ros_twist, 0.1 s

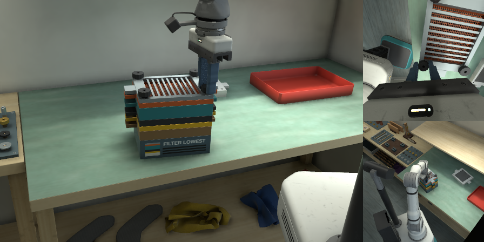R 303 369 974, 0 0 -100, 89 45 0, 26. Camera -539 426 1302, 90 0 -45, 1 -100 3

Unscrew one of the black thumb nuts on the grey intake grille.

twist: {linear: {x: 0.000, y: 0.000, z: 0.000}, angular: {x: 0.00, y: 0.00, z: 2.07}}
gripper: {position: 0.018}
